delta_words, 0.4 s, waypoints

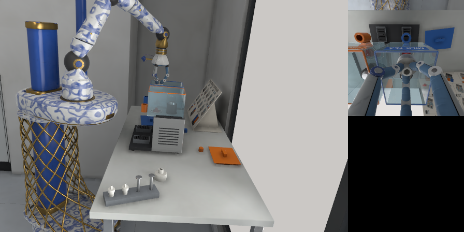R -59 307 1481, -2 100 -1, 47 2 88, 14, tips 0 -13 146, 15 8 146, -13 7 145. Base. Camera 1349, 3 32 95, 100 -9 0

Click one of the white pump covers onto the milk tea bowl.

R right 1 down 39 near 2 tipleft 1 close 14t500519489i475484481m523488484 B500500500
